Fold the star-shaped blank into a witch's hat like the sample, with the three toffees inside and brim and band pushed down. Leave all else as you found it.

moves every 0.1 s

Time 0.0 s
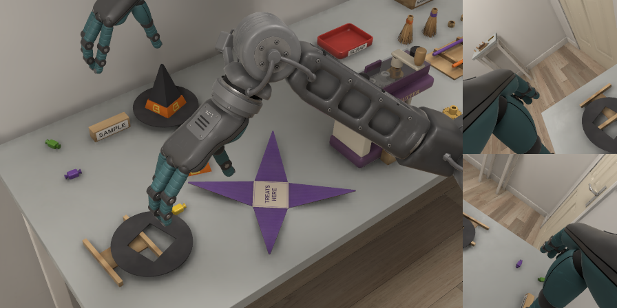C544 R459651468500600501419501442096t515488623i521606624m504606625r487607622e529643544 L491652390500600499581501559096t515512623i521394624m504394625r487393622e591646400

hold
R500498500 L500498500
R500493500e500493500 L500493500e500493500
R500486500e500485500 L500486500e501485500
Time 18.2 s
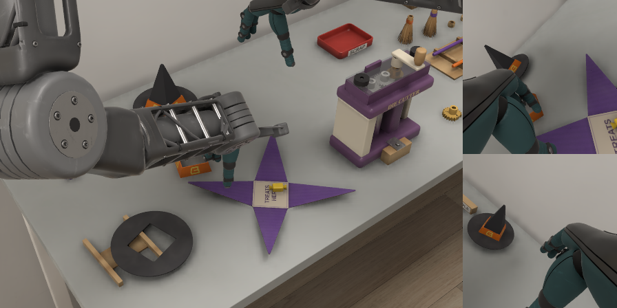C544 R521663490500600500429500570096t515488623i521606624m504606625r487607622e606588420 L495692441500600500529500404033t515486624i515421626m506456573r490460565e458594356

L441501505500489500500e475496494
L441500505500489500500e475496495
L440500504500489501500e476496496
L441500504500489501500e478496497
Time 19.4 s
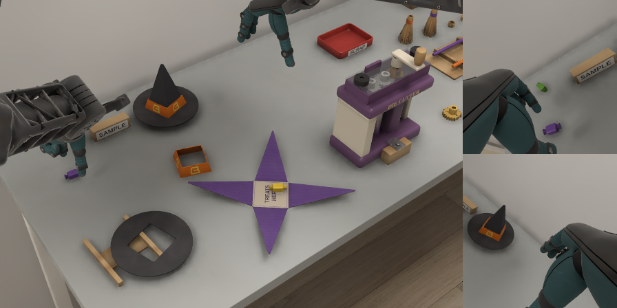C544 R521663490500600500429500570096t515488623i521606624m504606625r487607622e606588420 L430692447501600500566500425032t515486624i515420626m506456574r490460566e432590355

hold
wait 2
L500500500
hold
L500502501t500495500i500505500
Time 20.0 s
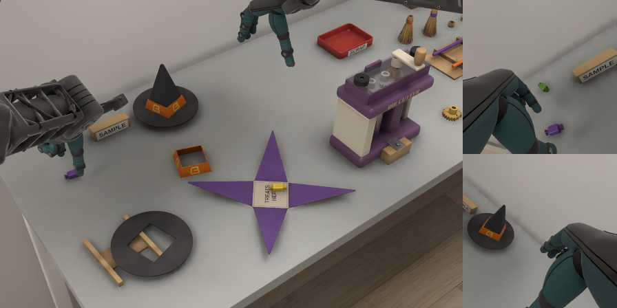C544 R521663490500600500429500570096t515488623i521606624m504606625r487607622e606588420 L430692446500600500566500425032t515486624i515421626m506456574r490460566e431590355

L500505501
L500509502t500495500i500506500
L499512502500501500500t500496500i500506500
L499514503t500496500i500506500
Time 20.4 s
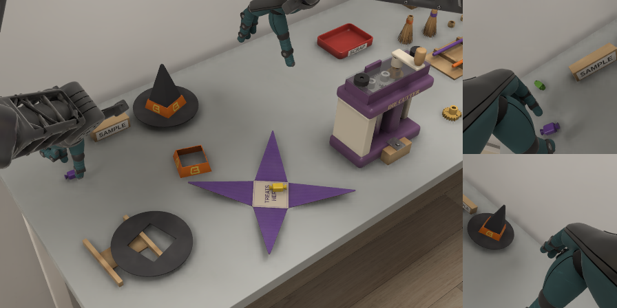C544 R521663490500600500429500570096t515488623i521606624m504606625r487607622e606588420 L429696447500600500565500424023t515480624i515428626m506456574r490460566e433592357

L499515501t500496500i500506500
L500514500t500496500i500506500e501506506
L500510500t500496500i500506500
L499506501t500496500i500506500
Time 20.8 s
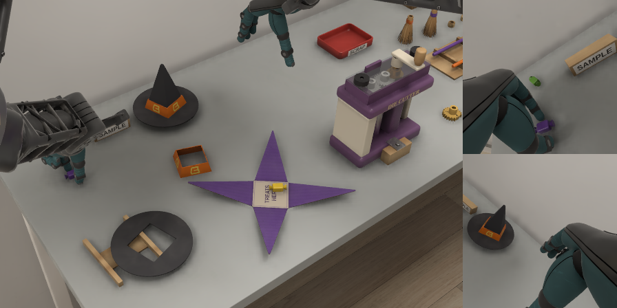C544 R521663490500600500429500570096t515488623i521606624m504606625r487607622e606588420 L429701448500600501565501424014t515475624i515436625m507456574r490460566e433594360

Lt500495500i500505500
L502504497t500495500i501505500
Lt500495500i501505500
Lt500495500
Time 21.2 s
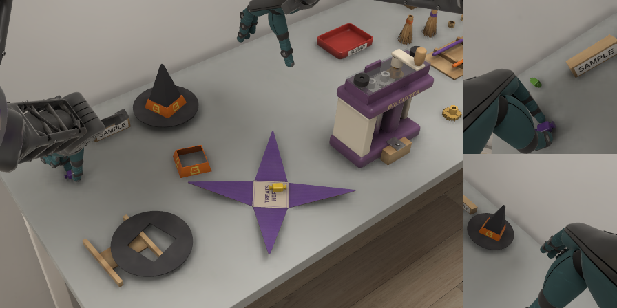C544 R521663490500600500429500570096t515488623i521606624m504606625r487607622e606588420 L429701449500600501565501424007t515470624i516439626m507456574r490460566e434595360

Lt500495500
L503505496t500495500i500504499
Lt500499500
Lt500495498i501509497
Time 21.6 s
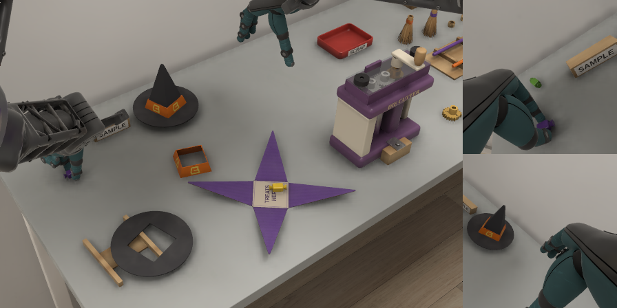C544 R521663490500600500429500570096t515488623i521606624m504606625r487607622e606588420 L429701449500600502565501424004t515467625i515440626m507456574r490460566e434595360

Lt500491497i502513496m500500497r500500497
Lt501487496i503516495
L503502496t501488496m500500497r500500497
L504497496m500500497r500500497
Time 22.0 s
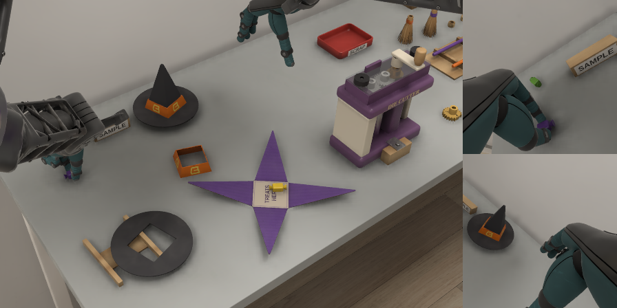C544 R521663490500600500429500570096t515488623i521606624m504606625r487607622e606588420 L429701448500600501565501424002t515466624i516442626m507456571r490460562e434595360

L509490496499502500500t501488496m500500497
L516482497499504500500t501487496m500500497r500500497
L528481496499506500500m500500497r500499497
L541484495500508500500
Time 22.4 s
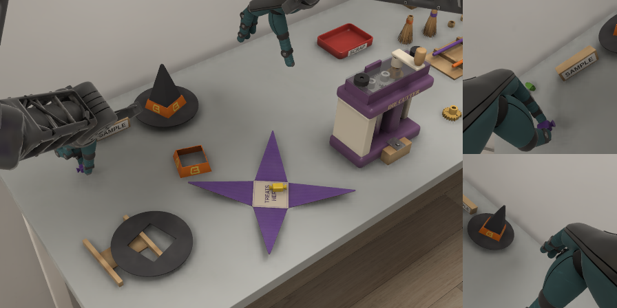C544 R521663490500600500429500570096t515488623i521606624m504606625r487607622e606588420 L436695446500600500561500421002t515466624i517443626m507456567r490460559e434592356

L550488494500509500500m500500497r500499498e513496492
L553490494500510500500e514498494
L553492494500510500500e516499495
L554495493500510499500t502487496m500499498r500499499
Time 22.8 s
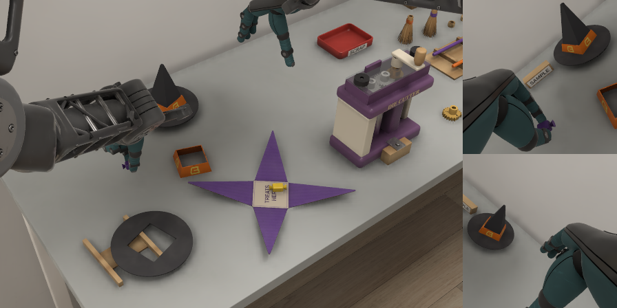C544 R521663490500600500429500570096t515488623i521606624m504606625r487607622e606588420 L461690443500600500548500412002t515466624i517443626m507456564r490459557e440591353

L554496493500511499500
L554498493500511500500
L554500493500510500500r499499499
L555501493501510499500
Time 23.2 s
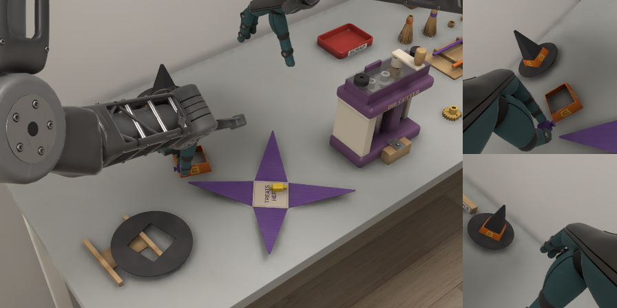C544 R521663490500600500429500570096t515488623i521606624m504606625r487607622e606588420 L484690440500600500534500406003t516466624i517443626m507455563r490457556e449591353

L554503493500511499500e518505506
L553505493500511500500e518507509
L552506494500510500500
L550508493500509499500
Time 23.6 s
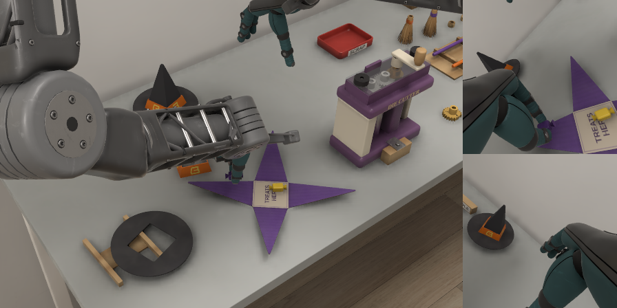C544 R521663490500600500429500570096t515488623i521606624m504606625r487607622e606588420 L507692437500600500519500402003t516466624i517443626m507455563r489457556e458594356

L542507494500508499500
L529505497500506500500
L516503498
L506502499500501500500
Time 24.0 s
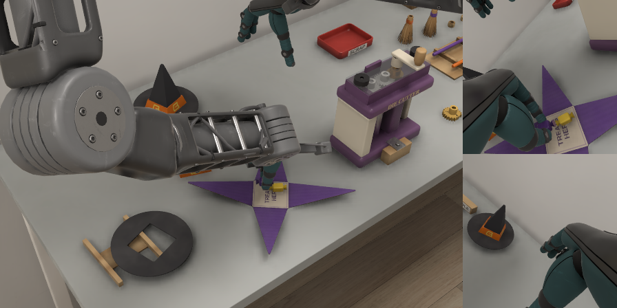C544 R521663490500600500429500570096t515488623i521606624m504606625r487607622e606588420 L518694436500600500512500401003t516466624i517443626m507455563r489457556e464595359

hold
hold
hold
L500504500
L500509500
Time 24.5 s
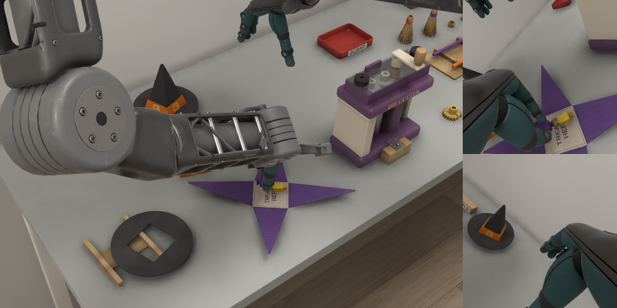C544 R521663490500600500429500570096t515488623i521606624m504606625r487607622e606588420 L517695436500600500512500401003t516466624i517443626m507455563r489457556e464596359

L500513501
L500514500
L500512500
L500508500
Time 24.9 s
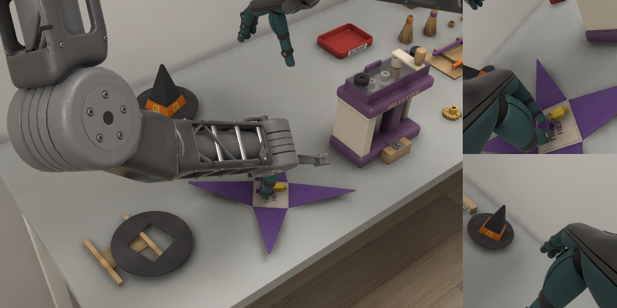C544 R521663490500600500429500570096t515488623i521606624m504606625r487607622e606588420 L517699436500600500512500401003t516466624i517443626m507455563r489457556e465598362

L500504500
hold
hold
L500501500t501493498i500507498
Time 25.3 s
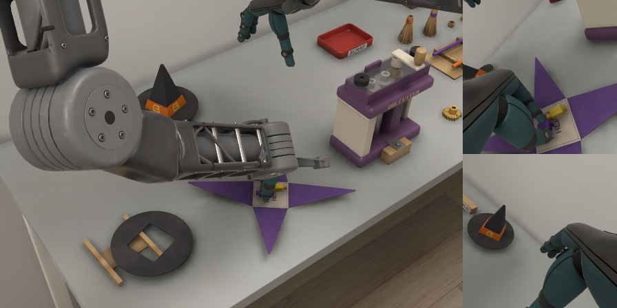C544 R521663490500600500429500570096t515488623i521606624m504606625r487607622e606588420 L517701436500600500512500401003t516467624i517443626m507455563r489457556e465598363

Lt500501500i500501500
L500496500t500502500i500498500
L498490500t500504500i500495500
L494482502t500509500i500488499m500500502r500501502
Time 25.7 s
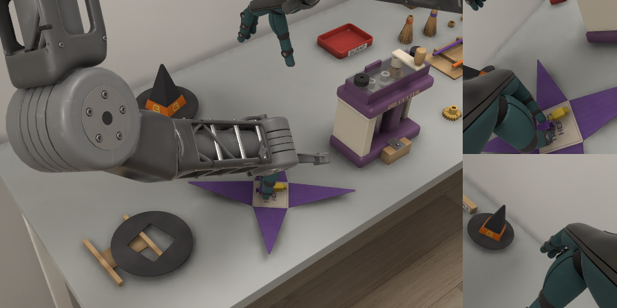C544 R521663490500600500429500570096t515488623i521606624m504606625r487607622e606588420 L517699436500600500512500401007t516469624i516440626m507455563r489457556e465597362

L487479504501501500500t500519500i499479499m500503504r501502506
L474482509502502500500t500514500i499483500m500500505r501503507
L462488513502503500500m500500506r501502506
L454493516503504500500m500500506r500500504
